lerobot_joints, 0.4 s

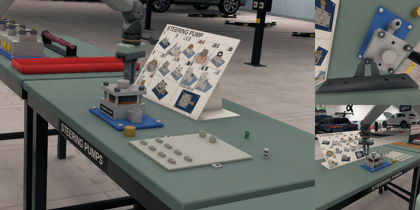R joints -23 36 -21 89 14 58 58, 602 82 106, 0 0 -100, -87 -49 0, 16. Torso joints 517. Base. Camera -182 -1392 460, 50 83 -25, 86 -50 7
{"j1.pos": -22.7, "j2.pos": 35.7, "j3.pos": -20.9, "j4.pos": 88.6, "j5.pos": 14.1, "j6.pos": 58.2, "j7.pos": 58.4, "grip.pos": 14, "t1.pos": 517.0, "forward.pos": 0.0, "left.pos": 0.0, "turn_left.pos": 0.0}

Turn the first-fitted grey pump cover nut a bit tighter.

{"j1.pos": -23.0, "j2.pos": 35.8, "j3.pos": -21.3, "j4.pos": 88.6, "j5.pos": 14.4, "j6.pos": 58.3, "j7.pos": 60.1, "grip.pos": 25, "t1.pos": 517.0, "forward.pos": 0.0, "left.pos": 0.1, "turn_left.pos": 0.0}
